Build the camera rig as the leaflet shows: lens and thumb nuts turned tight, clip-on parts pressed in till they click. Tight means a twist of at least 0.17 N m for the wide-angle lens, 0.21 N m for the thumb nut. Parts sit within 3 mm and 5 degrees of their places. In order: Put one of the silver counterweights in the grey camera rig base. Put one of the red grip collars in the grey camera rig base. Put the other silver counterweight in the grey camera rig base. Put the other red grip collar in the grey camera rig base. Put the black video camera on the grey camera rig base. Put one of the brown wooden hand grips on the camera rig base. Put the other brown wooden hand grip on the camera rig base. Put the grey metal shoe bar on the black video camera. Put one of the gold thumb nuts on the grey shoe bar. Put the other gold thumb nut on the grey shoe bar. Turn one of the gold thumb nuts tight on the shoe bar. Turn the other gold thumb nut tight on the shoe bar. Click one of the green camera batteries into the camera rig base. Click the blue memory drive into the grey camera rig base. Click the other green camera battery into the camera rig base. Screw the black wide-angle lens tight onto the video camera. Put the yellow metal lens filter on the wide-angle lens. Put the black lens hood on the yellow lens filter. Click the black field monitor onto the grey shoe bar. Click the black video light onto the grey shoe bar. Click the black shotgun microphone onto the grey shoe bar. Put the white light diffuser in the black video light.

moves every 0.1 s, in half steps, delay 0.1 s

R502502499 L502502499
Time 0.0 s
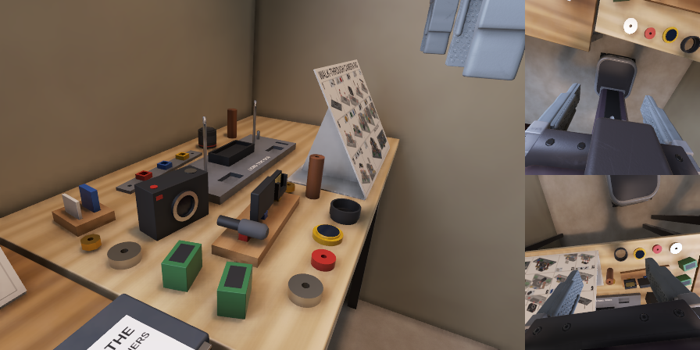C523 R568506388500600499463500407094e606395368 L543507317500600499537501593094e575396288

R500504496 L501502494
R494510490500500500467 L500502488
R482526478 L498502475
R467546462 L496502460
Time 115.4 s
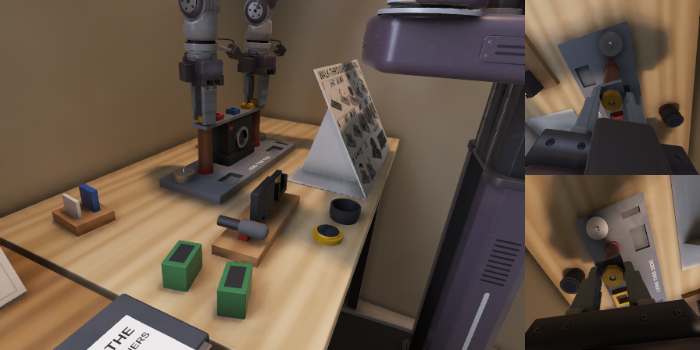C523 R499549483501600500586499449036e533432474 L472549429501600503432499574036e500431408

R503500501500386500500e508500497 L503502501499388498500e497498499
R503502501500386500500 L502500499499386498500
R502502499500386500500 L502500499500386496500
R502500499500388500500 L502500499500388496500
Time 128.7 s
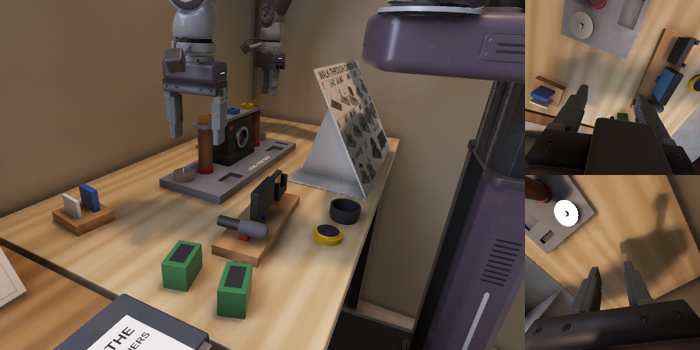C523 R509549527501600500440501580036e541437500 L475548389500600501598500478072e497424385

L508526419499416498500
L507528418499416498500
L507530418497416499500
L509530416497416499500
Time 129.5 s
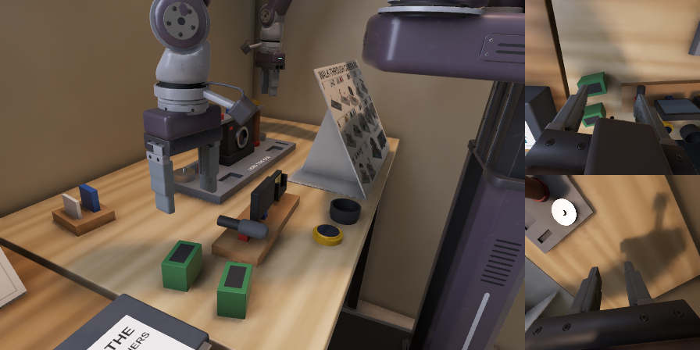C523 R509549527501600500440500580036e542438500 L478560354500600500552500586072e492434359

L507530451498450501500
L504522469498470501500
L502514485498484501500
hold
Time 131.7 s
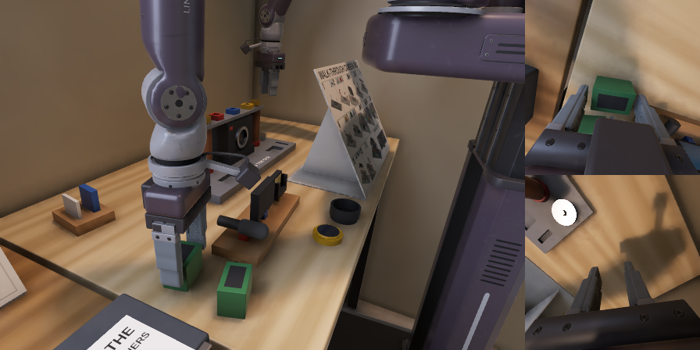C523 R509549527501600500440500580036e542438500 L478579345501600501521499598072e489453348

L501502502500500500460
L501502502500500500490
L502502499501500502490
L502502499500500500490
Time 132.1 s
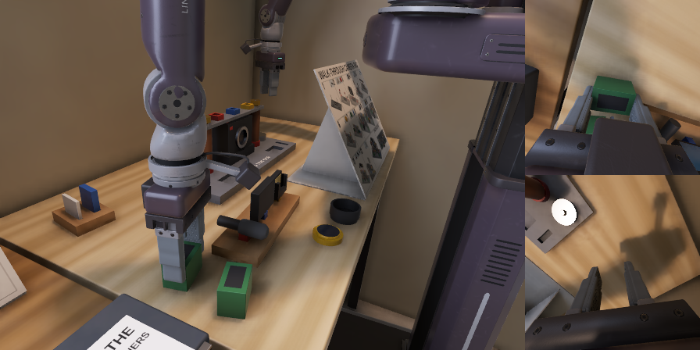C523 R509549527501600500440500580036e541438500 L478579345501600500521500598055e488453349

hold
hold
L503502501
L503496501
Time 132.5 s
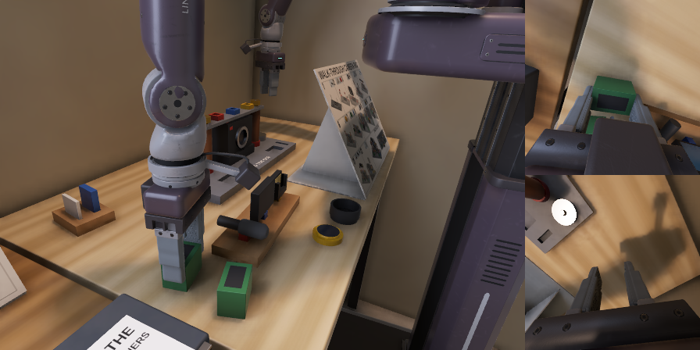C523 R509549527501600500440500580036e541438500 L478579345501600500521499598055e488453348

L503488501
L502468503
L503450512
L508440542501504502500
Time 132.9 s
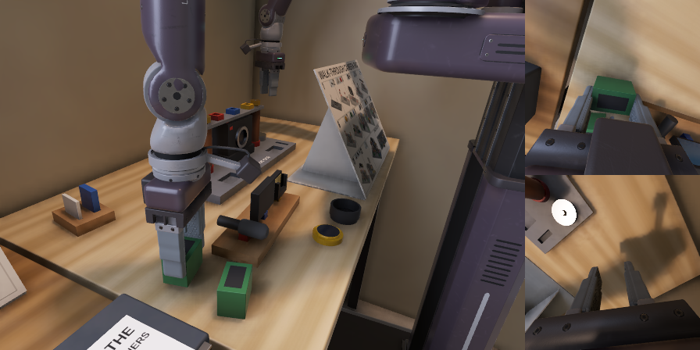C523 R509549527501600500440500580036e541438500 L478575345501600500521500598055e489449349

L511440574501508502500
L515452599502510499500
L516466615502510499500
L517478624502512499500
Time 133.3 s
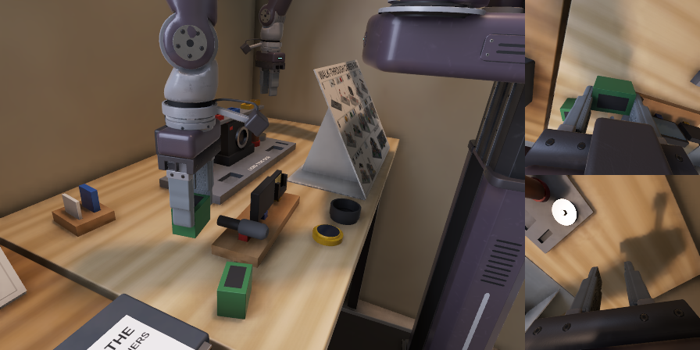C523 R509549527501600500440500580036e541438500 L480563359500600500525500597055e491437361

L516486627502512499500
L515492625502512499500
L514496624502512499500
L515500625502514499500
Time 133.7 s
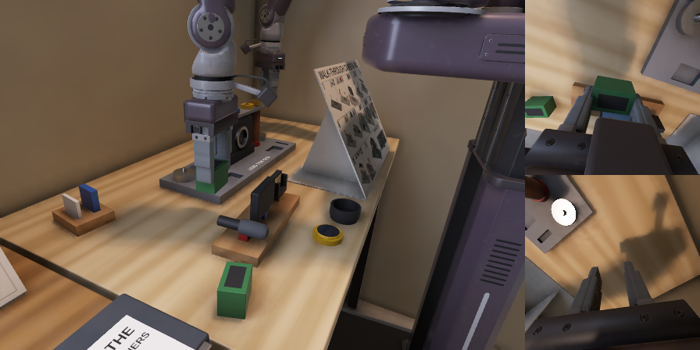C523 R509549527501600500440500580036e541438500 L484560385501600500533500594055e492433383

L514504624503512501500
L514512619503512501500
L511520604502510499500
L507534571502506499500
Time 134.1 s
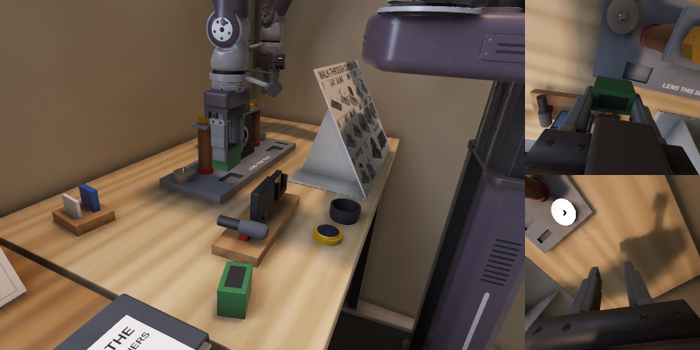C523 R509549527501600500440500580036e542437500 L488561411500600500542500591055e496435405

L501544539501504502500
L500538514
L499526503
L502514499
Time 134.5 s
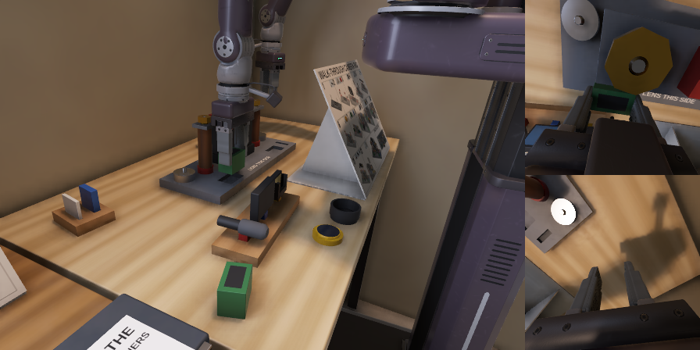C523 R509549527501600500440500580036e542437500 L489568421501600500545500589055e497442414

hold
hold
hold
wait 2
L501502494
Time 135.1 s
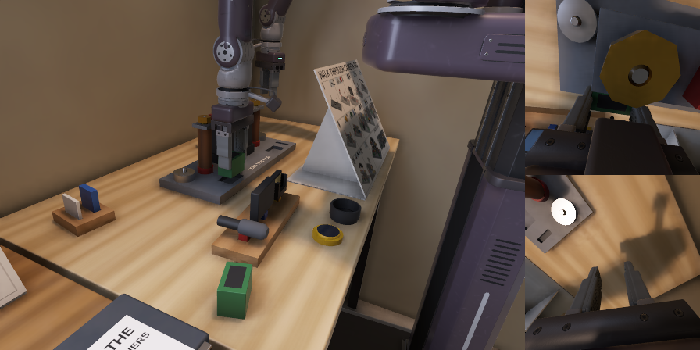C523 R509549527501600500440500580036e542437500 L489570421500600500545500589055e497444414

hold
hold
hold
L502506496
L502512496
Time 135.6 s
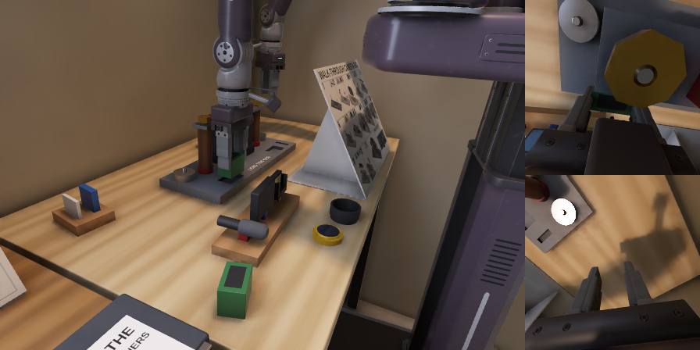C523 R509549527501600500440500580036e542437500 L488570420500600500545500589055e497444414

L502514496
L501512497
L503512498
L502514499
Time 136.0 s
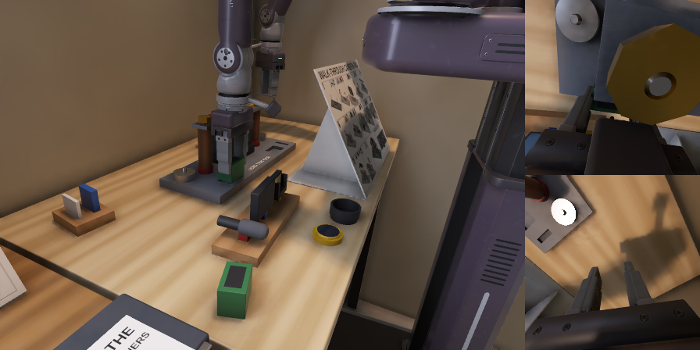C523 R509549527501600500440500580036e542437500 L489573420500600500545500589055e497446414

hold
hold
L503504498
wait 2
L503514498
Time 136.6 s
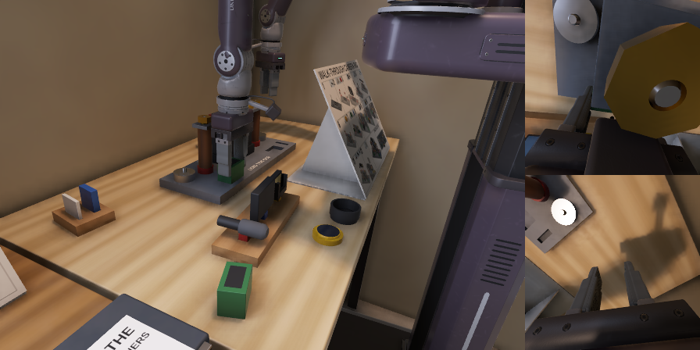C523 R509549527501600500440500580036e542437500 L488574420500600500545500589055e497448414

L503522498
L503526498
L503530498
L503530498
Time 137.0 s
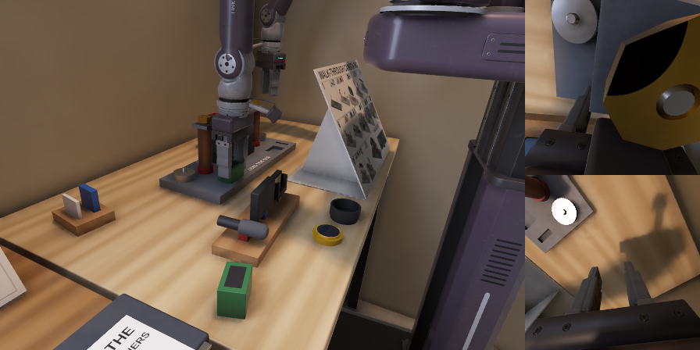C523 R509549527500600500440500580036e541438500 L488575420499600500545500589055e497449414

L503530498
hold
hold
L503524498
L503516498
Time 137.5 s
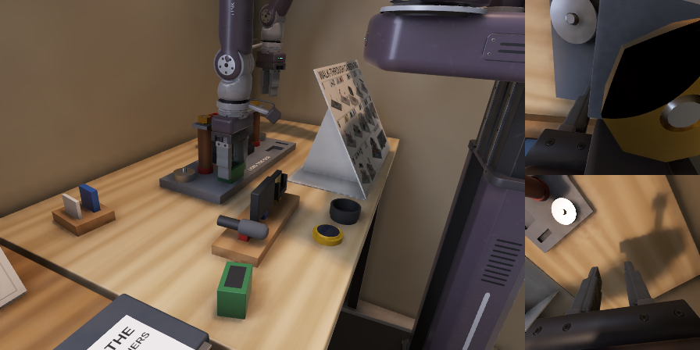C523 R509549527500600500440500580036e541438500 L488576420500600500545500589055e496450414

L503512498
L503508498
L503506498
hold
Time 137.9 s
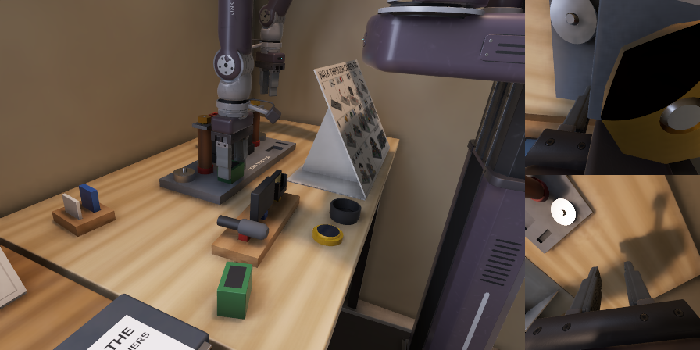C523 R509549527501600500440500580036e541438500 L488576420500600500545500589055e496450414

hold
L503502498
L503498498
hold
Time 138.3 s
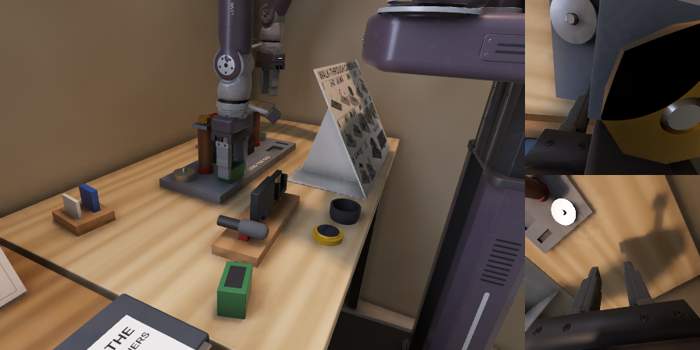C523 R509549527501600500440500580036e542437500 L488576420500600500545500589055e497449414

L503496498
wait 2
L503498498500500500511
hold
R502502499
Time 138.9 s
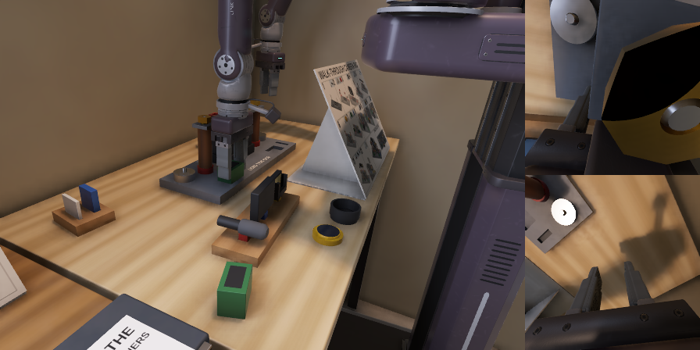C523 R509549527501600500440500580036e542437500 L488576420500600500545500589061e497449414

hold
hold
hold
L501498497
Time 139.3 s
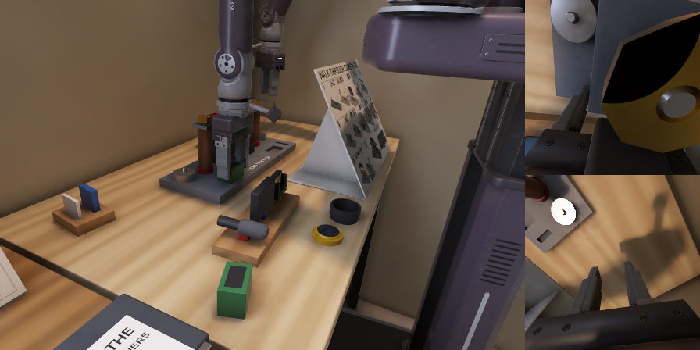C523 R509549527501600500440500580036e542438500 L489575420500600500545500589066e497449414

L503490498
L502474499
L501450497
L493426493500500500460
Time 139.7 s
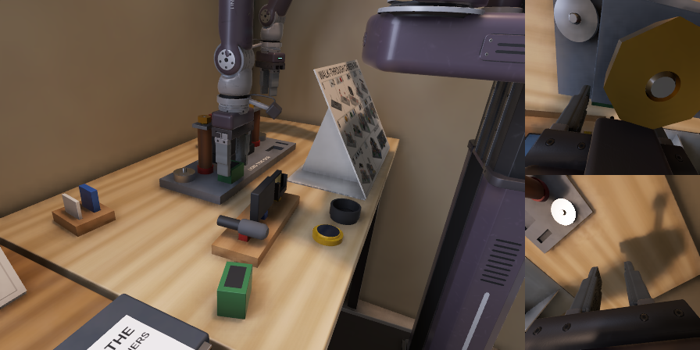C523 R509549527501600500440500580036e542438500 L489572420500600500545500589066e497446414

L482406483499502498460
L462406470499504498469
L436416455500504500500
L415438445500506500500
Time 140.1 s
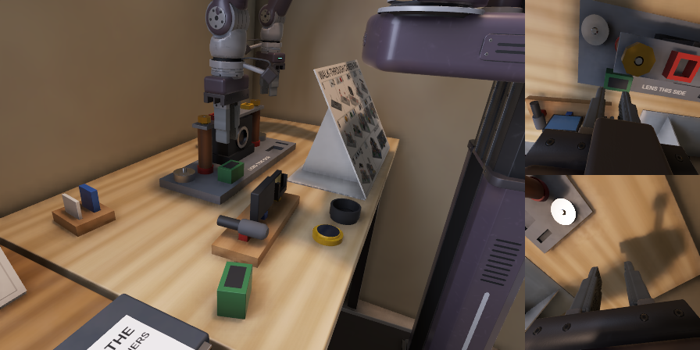C523 R509549527501600500440500580036e541438500 L484553417500600500546500589023e499429407

L404462438499506498500
L397486435497506499500
L394502432498508501500
L394514432499508503500
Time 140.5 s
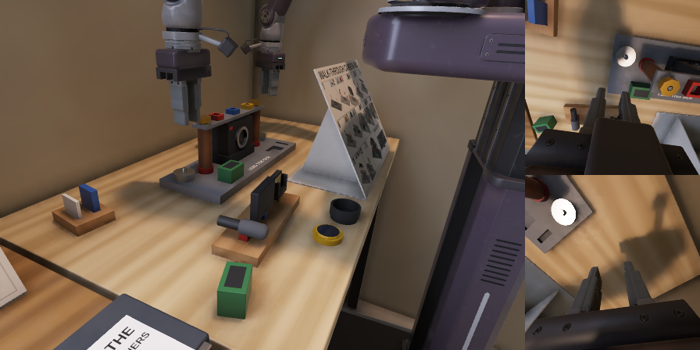C523 R509549527501600500440500580036e541438500 L464544405501600500550499587023e494425394

L395526431498508501500
L399536434498508501500
L408544440499506503500
L420548449499504503500
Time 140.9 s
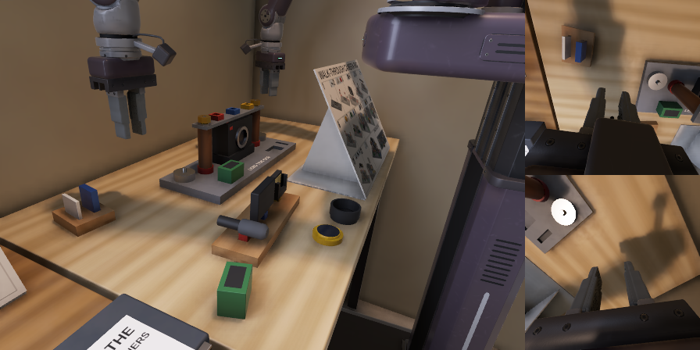C523 R509549527501600500440500580036e542438500 L442549392501600500555499584023e484437384

L439548460499504503500
L461542472
L479530485499502503500
L491516494
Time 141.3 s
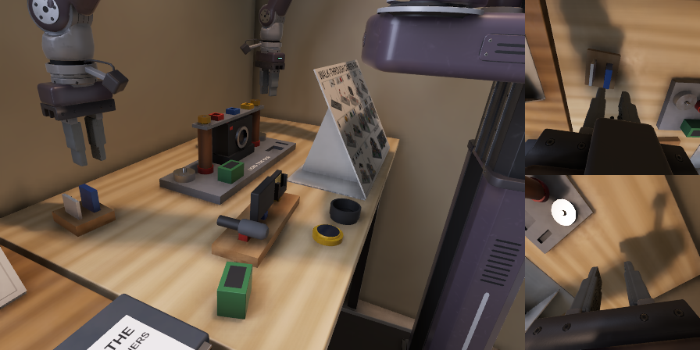C523 R509549527501600500440500580036e542437500 L429559383501600500557499582023e478453379

L498508497
hold
hold
hold
hold
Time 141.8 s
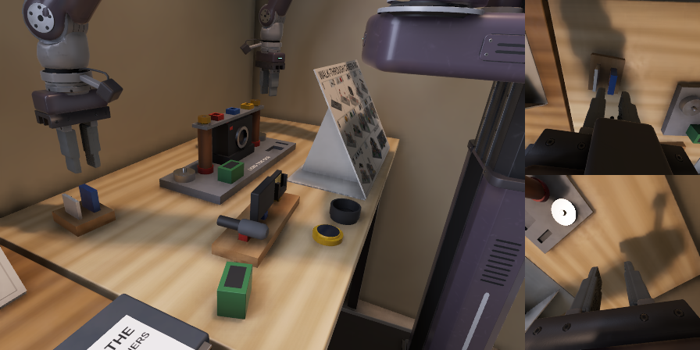C523 R509549527501600500440500580036e542437500 L427561382500600499557500582023e478456378

hold
L504500502
hold
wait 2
L500518500
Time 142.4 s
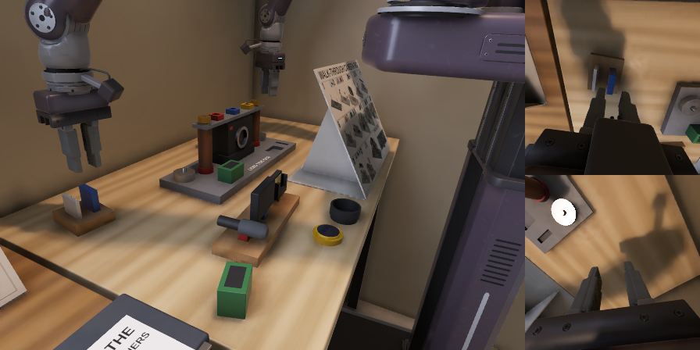C523 R509549527501600500440500580036e542438500 L427560383500600499557500582023e478455378

L499538498
L501552497500498500500
L501554497
L502546499
